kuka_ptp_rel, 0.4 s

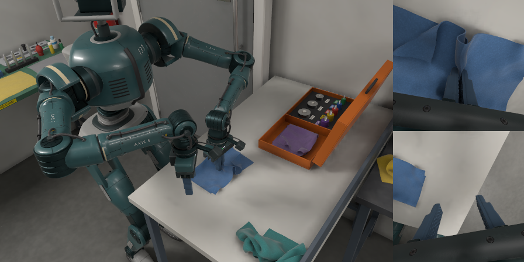R joints 94 34 -94 97 93 -88 28, 473 -130 165, 0 1 -100, 56 -83 0, 60. L joints 70 30 -92 103 71 -82 71, 406 86 14, -1 0 -100, -7 -100 0, 3. Torso joints 371. Base. Camera 968 -587 879, -55 56 -62, 76 64 -9

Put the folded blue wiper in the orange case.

R: PTP_REL {A1 0.01, A2 0.06, A3 0.01, A4 0.11, A5 -0.01, A6 0.01, A7 0.05}
L: PTP_REL {A1 0.89, A2 0.30, A3 0.80, A4 1.04, A5 0.95, A6 -1.22, A7 0.35}
L: GRIP(4.9)
